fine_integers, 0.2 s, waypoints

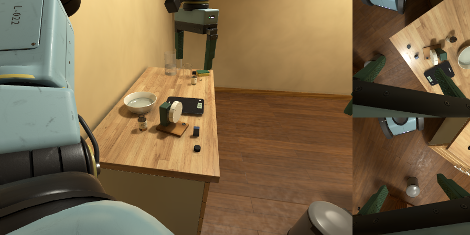R 420 32 384, 0 0 -100, 0 100 0, 110. L 401 439 375, 0 0 -100, 0 100 0, 110. Camera 73 71 517, 49 66 -57, 81 -59 0
42045,3248,38359,2,-31414,-2,11000,40115,43891,37503,-16,31412,6,11000

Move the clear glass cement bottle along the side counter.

42045,3248,38359,2,-31414,-2,11000,40115,43891,37503,-16,31412,6,11000
